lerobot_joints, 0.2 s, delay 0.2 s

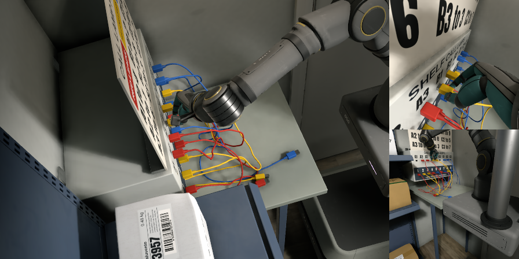R joints 21 34 39 78 -70 70 134, 622 -60 1101, 50 -2 -87, 0 -100 2, 2, tips 12 29 103, 13 50 105, 6 37 53. Torso joints 578. Base. Camera 565 491 1883, 2 -54 -84, -96 22 -17
{"j1.pos": 20.7, "j2.pos": 33.5, "j3.pos": 38.8, "j4.pos": 78.3, "j5.pos": -70.1, "j6.pos": 69.8, "j7.pos": 134.2, "grip.pos": 3, "thumb_x.pos": 12.1, "thumb_y.pos": 28.7, "thumb_z.pos": 103.3, "index_x.pos": 13.1, "index_y.pos": 50.1, "index_z.pos": 105.1, "middle_x.pos": 5.8, "middle_y.pos": 37.4, "middle_z.pos": 53.4, "t1.pos": 578.3, "forward.pos": 0.0, "left.pos": 0.0, "turn_left.pos": 0.0}

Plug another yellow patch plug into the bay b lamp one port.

{"j1.pos": 18.0, "j2.pos": 37.1, "j3.pos": 38.2, "j4.pos": 73.0, "j5.pos": -71.1, "j6.pos": 71.2, "j7.pos": 133.0, "grip.pos": 0, "thumb_x.pos": 18.6, "thumb_y.pos": 62.8, "thumb_z.pos": 83.4, "index_x.pos": 21.3, "index_y.pos": 14.9, "index_z.pos": 82.1, "middle_x.pos": 5.8, "middle_y.pos": 38.2, "middle_z.pos": 52.6, "t1.pos": 578.2, "forward.pos": 0.0, "left.pos": 0.0, "turn_left.pos": 0.0}
